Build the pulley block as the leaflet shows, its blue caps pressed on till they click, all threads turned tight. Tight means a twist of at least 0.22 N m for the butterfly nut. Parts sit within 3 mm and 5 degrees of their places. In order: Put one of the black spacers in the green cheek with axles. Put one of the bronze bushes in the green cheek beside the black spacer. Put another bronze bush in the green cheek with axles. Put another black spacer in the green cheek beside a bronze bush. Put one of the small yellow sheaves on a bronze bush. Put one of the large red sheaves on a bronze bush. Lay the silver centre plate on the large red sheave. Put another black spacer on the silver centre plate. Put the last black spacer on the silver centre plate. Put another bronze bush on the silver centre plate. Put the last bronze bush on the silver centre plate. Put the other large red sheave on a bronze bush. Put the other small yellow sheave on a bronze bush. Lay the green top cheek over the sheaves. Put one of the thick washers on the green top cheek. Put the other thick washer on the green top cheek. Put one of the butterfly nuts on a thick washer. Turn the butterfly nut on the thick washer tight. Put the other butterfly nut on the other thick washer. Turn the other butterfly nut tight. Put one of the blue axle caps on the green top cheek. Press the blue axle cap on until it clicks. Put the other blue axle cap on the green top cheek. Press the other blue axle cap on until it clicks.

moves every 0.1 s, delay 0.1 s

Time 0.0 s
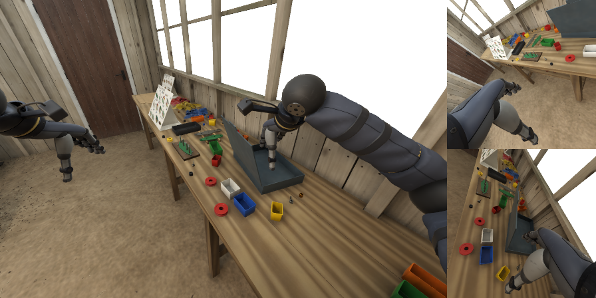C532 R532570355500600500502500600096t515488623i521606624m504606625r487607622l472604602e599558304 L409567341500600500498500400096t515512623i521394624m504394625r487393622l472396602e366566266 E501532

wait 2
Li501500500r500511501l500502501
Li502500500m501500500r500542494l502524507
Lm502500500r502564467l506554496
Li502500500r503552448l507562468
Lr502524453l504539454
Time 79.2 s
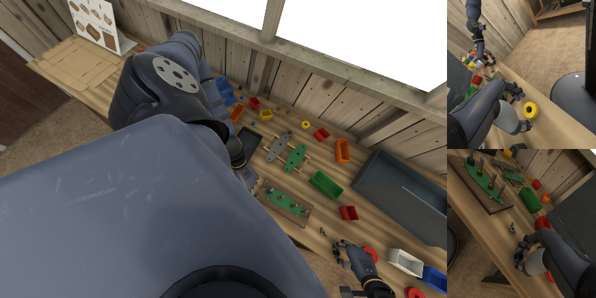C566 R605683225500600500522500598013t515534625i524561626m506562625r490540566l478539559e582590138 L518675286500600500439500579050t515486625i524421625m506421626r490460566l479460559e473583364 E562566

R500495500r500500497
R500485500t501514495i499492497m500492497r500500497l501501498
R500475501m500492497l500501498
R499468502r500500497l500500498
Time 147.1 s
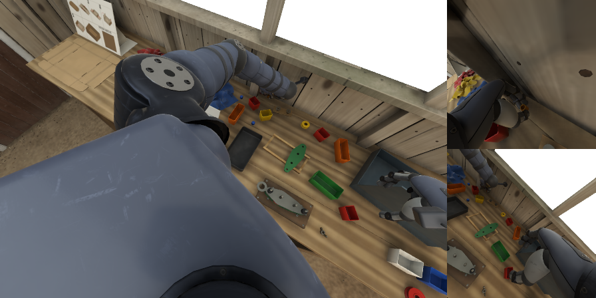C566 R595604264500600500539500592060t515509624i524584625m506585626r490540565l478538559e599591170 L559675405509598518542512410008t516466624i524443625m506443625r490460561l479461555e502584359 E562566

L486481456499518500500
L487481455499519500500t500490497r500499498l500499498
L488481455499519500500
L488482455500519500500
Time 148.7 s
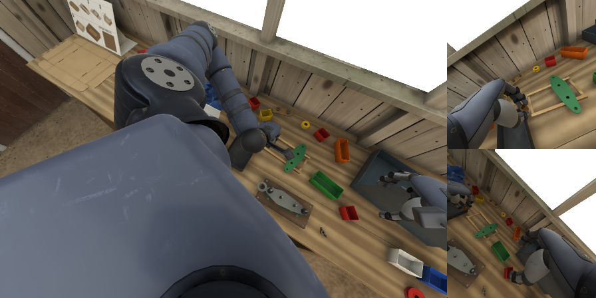C566 R595604264500600500539500592060t515509624i524584625m506585626r490540565l478538559e599591170 L548653322520598501444512418008t515466624i524443625m507443625r490458556l478458551e486579365 E562566

L509497447499515500500e534519484
L509497448500515500500e535518481
L510497449500515500500e535517479
L511497450500515500500e533516477
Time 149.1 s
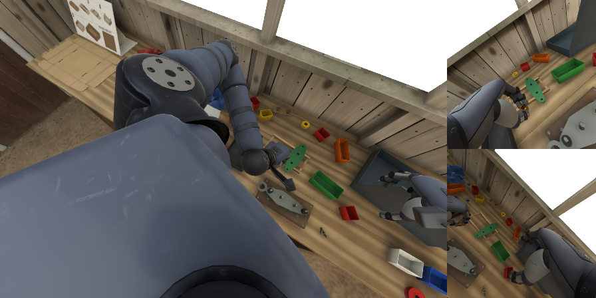C566 R595604264500600500539500592060t515509624i524584625m506585626r490540565l478538559e599591170 L551652299519598497427512433008t515466624i524443625m507443625r490458556l478458551e501587358 E562566

L510502454500514500500e530514477
L508510460499512500500e524513477
L506517471499508500500
L503520484500505500500
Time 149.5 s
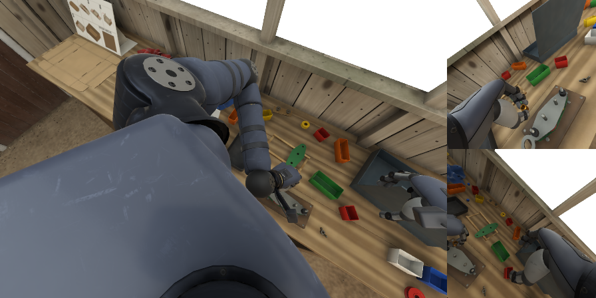C566 R595604264500600500539500592060t515509624i524584625m506585626r490540565l478538559e599591171 L555653279518598493415512449008t515466624i524443625m507443625r490458556l478458551e513594348 E562566

L501517494
L499509499
hold
hold
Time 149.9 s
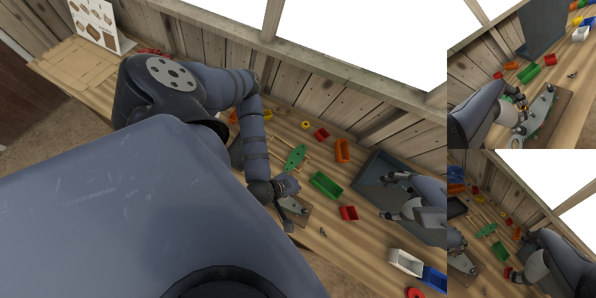C566 R595604264500600500539500592060t515509624i524584625m506585626r490540565l478538559e599591170 L556660274518598492413512453008t515466624i524443625m507443625r490458556l478458551e515597344 E562566

hold
hold
L501507500
L501514500e500503498
L500515500e500503497
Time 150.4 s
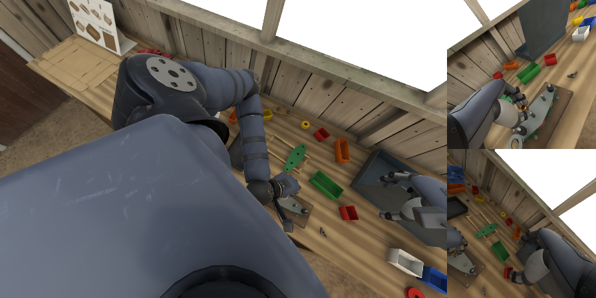C566 R595604264500600500539500592060t515509624i524584625m506585626r490540565l478538559e599591170 L557661275518598492413512453008t515466624i524443625m507443625r490458556l478458551e514598344 E562566

L500512500e499503498
L500512500e498504498
L500513500e499504498
L499515500
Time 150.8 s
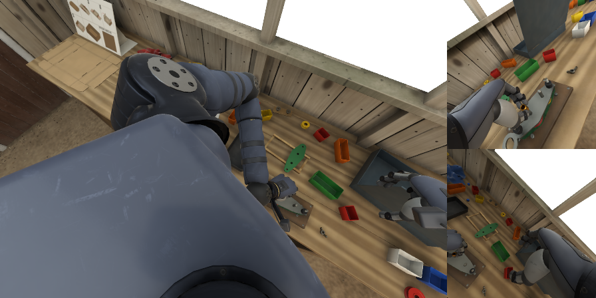C566 R595604264500600500539500592060t515509624i524584625m506585626r490540565l478538559e599591170 L557667275518598492413512453008t515466624i524443625m507443625r490458556l478458551e514599343 E562566

L499517500
L499512501
hold
hold
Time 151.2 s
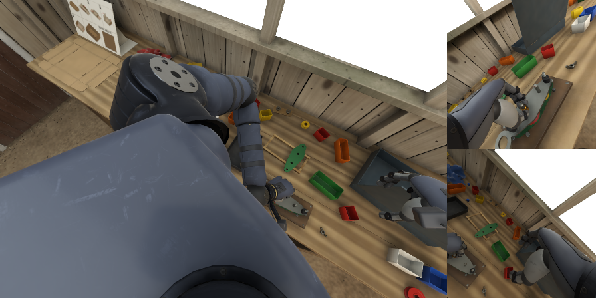C566 R595604264500600500539500592060t515509624i524584625m506585626r490540565l478538559e599591170 L557673275518598492413512453008t515466624i524443625m507443625r490458556l478458551e513602342 E562566

hold
hold
R506506493500504500500t500497500i500503500m500503500 Lt500495499i499503499m500503499
R514513485500508500500 Lt500499500i500500501m500501500
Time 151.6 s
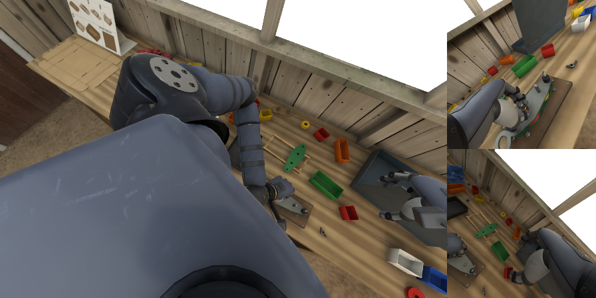C566 R595604264500600500539500592060t515509624i524584625m506585626r490540565l478538559e599591170 L556673275518598492413512453008t516466624i524443625m507443625r490458556l478458551e513602342 E562566

R523521476500513500500 Lt500501500i500499500m500498500
R528526470500517500500 L500498500t500503500i500498500m500497500
R531529468500518500500 L500491500t500504500i500497499m500496500
R531529468500518499500 L500482500t500504500i500496500m500496500
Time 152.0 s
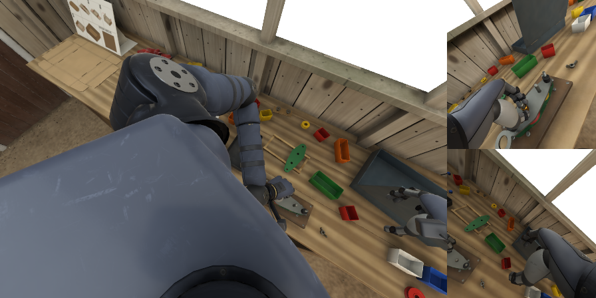C566 R604612255499600500555500584066t515506624i524587625m506587626r490540565l478538559e594592159 L556673275518598492413512453012t516468624i524441626m507441625r490458556l478458551e513601342 E562566

R531529468500518499500 L500475500t500501500i500495500m500495500r500501502l500501501e505490506
R531529467500519500500 L501471502t499500500r500503503l500500503e507487507
R532529467500519500500 L503469508501500503500t499500500r500501506l500501504e506482511
R532529467499518499500 L505468516502501506500r500501504l501502506e504476515
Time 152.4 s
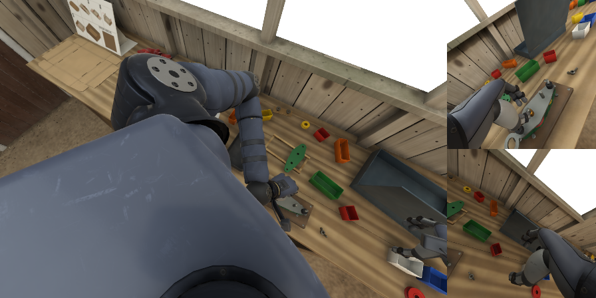C566 R617625241499600501575500566066t515506624i524587625m506587626r490540565l478538559e587591145 L557663275518598492413512453020t516471624i524436626m507436625r490459558l478458552e515598344 E562566

R531529468499518499500 L508470526504501508500r500500503
R531529468500518500500 L509474532505501510500r500500502l500501502
R531528468500518500500 L508480529504500509500r500500502l500500502
R531528468500519499500 L506486521503500507500r500500502
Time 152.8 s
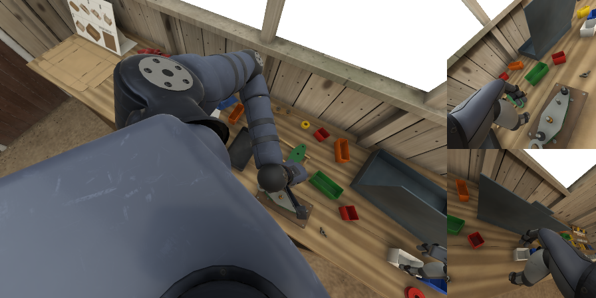C566 R633639225500600500592500540066t515506624i524587625m506587626r490540565l478538559e581591138 L560649287505600498411503454021t515471624i524435626m507435625r490460563l478460558e514583354 E562566

R531529467500519499500e496504499 L503492510r500500502
R531529467500518500500 L501497503r500500502
R531529467499518500500 Ll501501501
R531529468499518499500
